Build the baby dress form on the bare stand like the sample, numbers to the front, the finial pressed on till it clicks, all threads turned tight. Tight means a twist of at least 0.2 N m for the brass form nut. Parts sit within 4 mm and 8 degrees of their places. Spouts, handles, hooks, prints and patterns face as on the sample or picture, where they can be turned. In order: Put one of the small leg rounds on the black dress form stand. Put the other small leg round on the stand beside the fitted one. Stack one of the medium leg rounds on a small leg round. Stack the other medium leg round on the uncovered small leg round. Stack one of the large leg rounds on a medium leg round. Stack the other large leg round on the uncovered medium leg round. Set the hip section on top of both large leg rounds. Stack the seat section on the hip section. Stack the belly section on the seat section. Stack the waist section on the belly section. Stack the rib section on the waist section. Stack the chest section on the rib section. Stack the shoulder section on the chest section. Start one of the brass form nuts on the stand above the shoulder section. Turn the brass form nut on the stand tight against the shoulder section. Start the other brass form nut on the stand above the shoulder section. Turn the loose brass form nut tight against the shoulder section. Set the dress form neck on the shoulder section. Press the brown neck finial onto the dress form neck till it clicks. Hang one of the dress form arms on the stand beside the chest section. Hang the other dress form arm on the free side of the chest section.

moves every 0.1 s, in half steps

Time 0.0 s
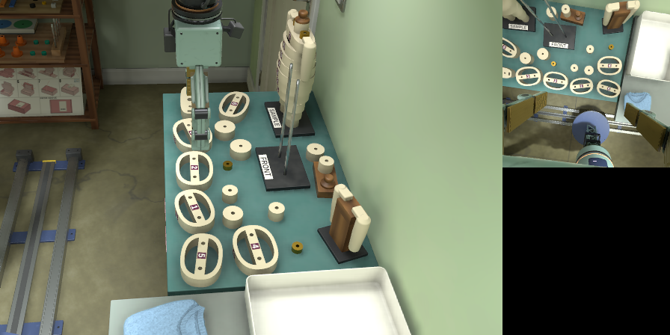C541 R484674481500600500513500401176e403509450

hold
B500498504
B500494513
B500487525
B500480538
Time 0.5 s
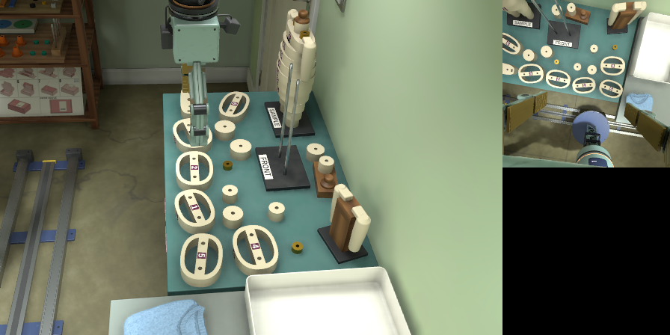C541 R481674485500600500518500402176e403509450

B499474550
B497469561
B496465569
B494461575
B491460578
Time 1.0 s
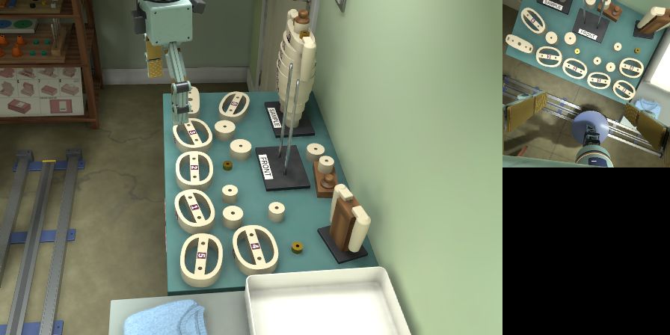C541 R464674501500600499541499409176e396509448

B489460579
B487461578
B485464575
B485468570
B486472562
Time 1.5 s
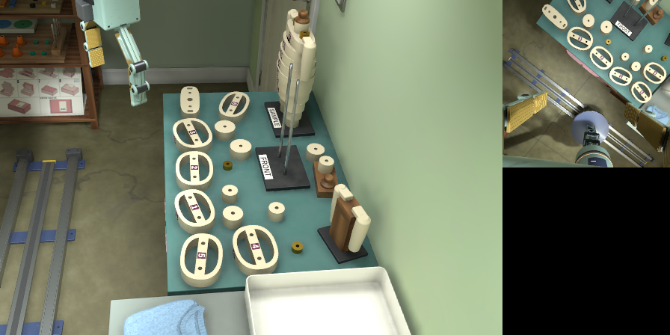C541 R435674512501600499564499423176e385509443

B486477552
B488483541
B492489529
B496495516
hold
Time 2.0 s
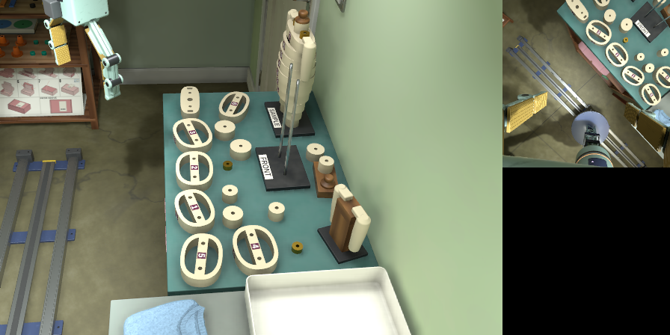C541 R420674514501600500572499431176e377509439

hold
hold
hold
hold
R504500499
R513500498
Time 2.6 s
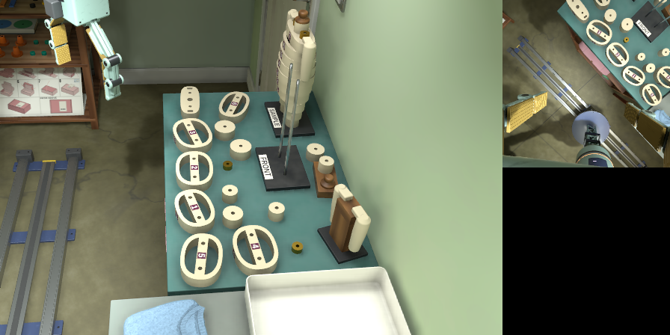C541 R421674514500600500572500431176e378509439

R539514496
R567528491502504499468
R591544489505514494500
R597550487507522490460
R598554489511528485460
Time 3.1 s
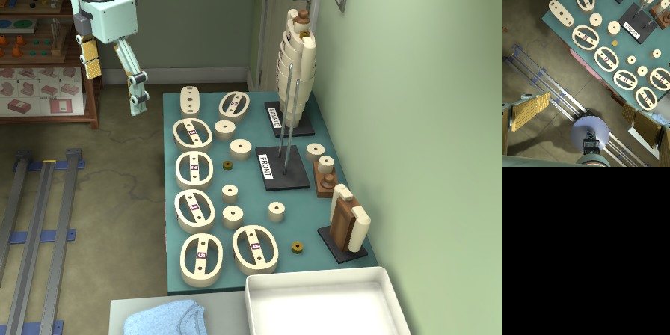C541 R439682512502600503566500425162e388513442

R601556489512532482460
R598556486510534480460
R597560487510534480460
R593560489509532479460
R588556488508530480460
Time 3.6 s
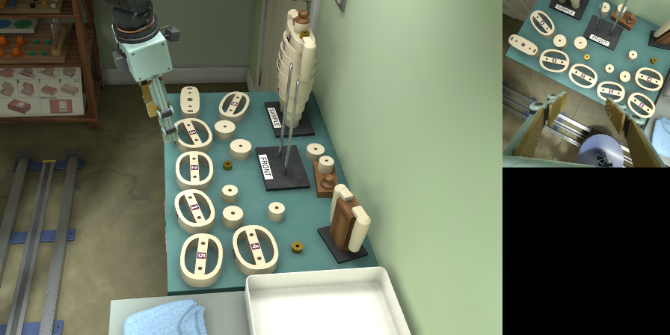C541 R464697508517598508541501409090e402521447

R580554491506528481463
R570550491504526482500
R563544494503524483500
R560542494503522483500
R558542495503522483500
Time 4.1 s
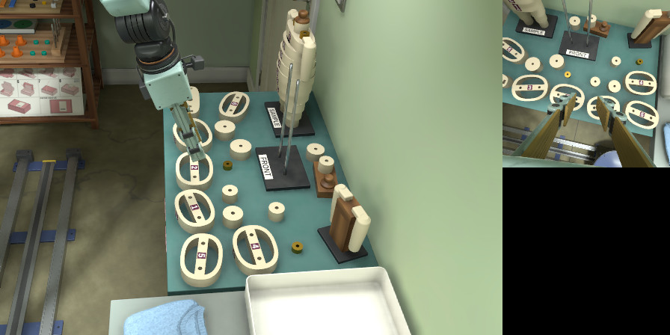C541 R482711506530595506520500402053e414530455

R555542495501520484500
R556544496501520484500
R557550493501520484500
R551552495501516487500
R545550497501510492500
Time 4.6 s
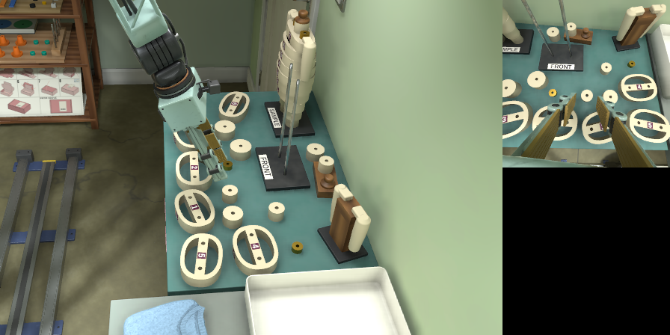C541 R496724504540592501502500400053e424542463

R534542500
R524532500
R514520499
R507512500
R504506502
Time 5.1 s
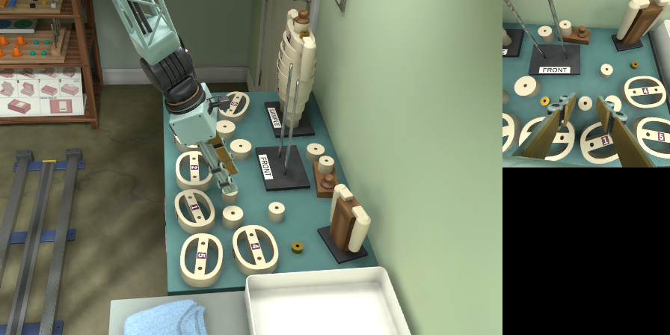C541 R502732503542591500501500400053e430549466

R501502502499500498500
hold
hold
hold
R500520500
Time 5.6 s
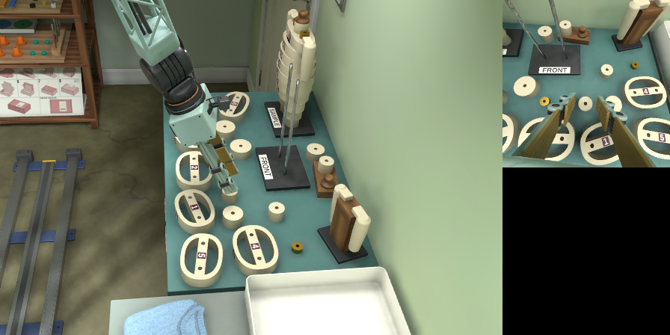C541 R502732503542591500501500400053e430550467

R500540500
R501550502
R500540500
R500528500
R500520500
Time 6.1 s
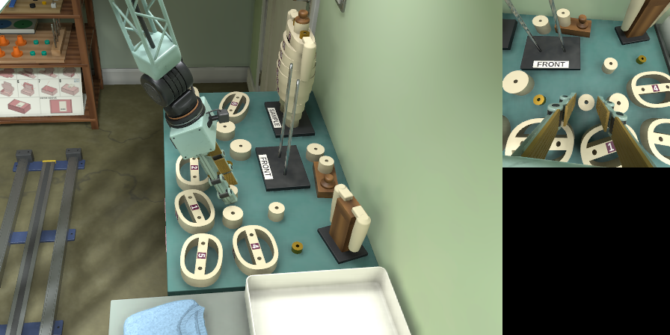C541 R502742503542591500500500400053e434557471

R500510500
hold
hold
R500498500500500500472
hold
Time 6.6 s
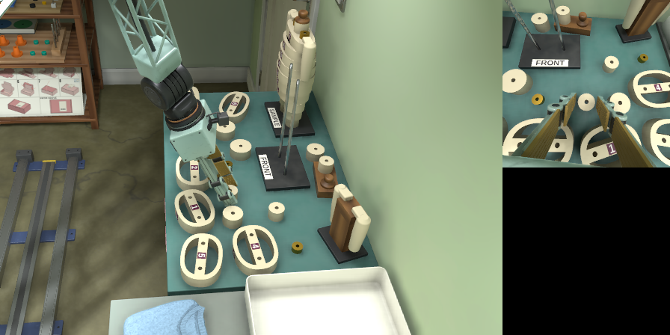C541 R502743503542591500501500400049e434558472

R500500500
hold
hold
hold
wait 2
R500480500
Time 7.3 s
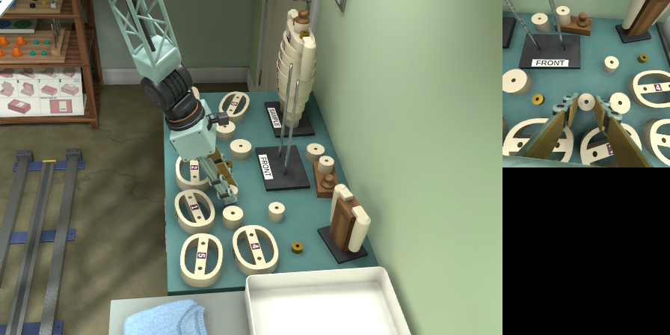C541 R502743503542591500501500400038e434558472

R501458502
R504432502
R511418505
R517404510
R522398514
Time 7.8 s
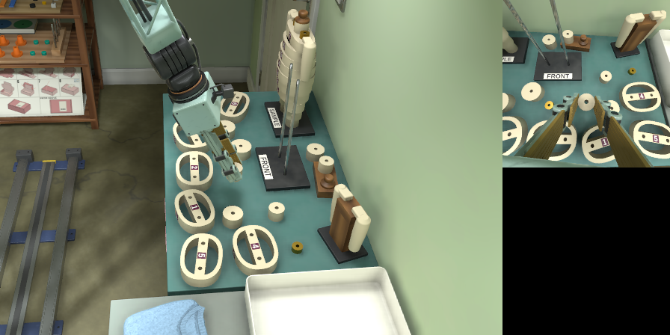C541 R505723505542591500501500400038e428546464

R529400516
R534398520
R536400523
R540402525
R544404527
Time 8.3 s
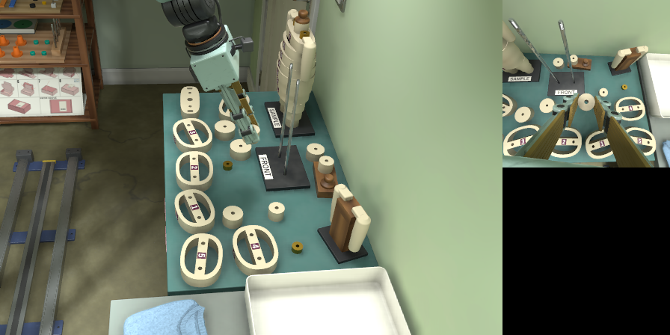C541 R514696511542591500500500400038e421535455

R547406528
R551410530
R555412532
R558412532
R559416534
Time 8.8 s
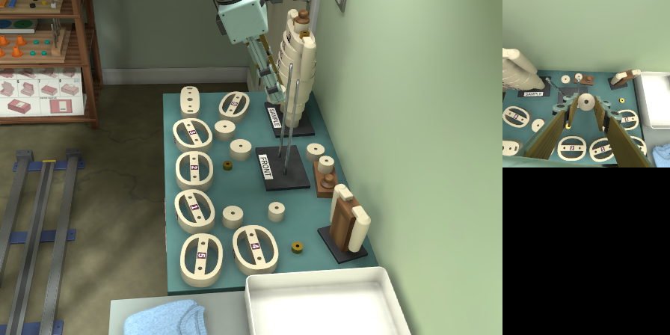C541 R528672519541591500501499400038e420532451

R558424532
R555434532
R544454523
R531474515
R516494508
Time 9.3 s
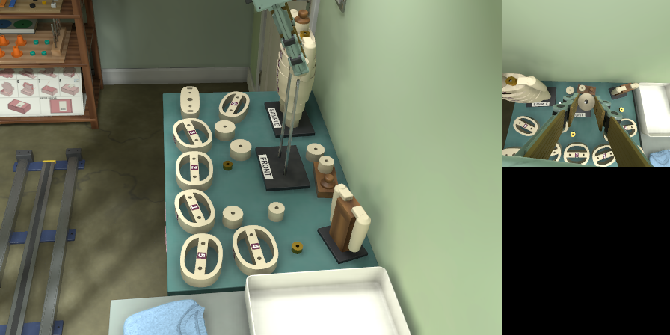C541 R539659525541591500500499400038e423535452

R507502503
R500508500
R500510500
hold
hold
